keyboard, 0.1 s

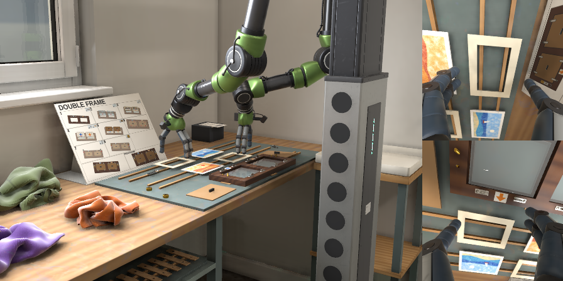R 136 436 1947, 0 100 -1, -31 -1 -95, 112, tips 0 -65 145, 12 64 146, -12 64 146. L -138 448 1909, 0 100 0, -81 0 59, 112, tips 0 65 145, 12 -64 147, -12 -64 146. Base. Camera 508, 0 21 98, 100 0 0

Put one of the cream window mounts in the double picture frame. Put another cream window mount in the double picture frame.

R> a7 f1 w6 q11
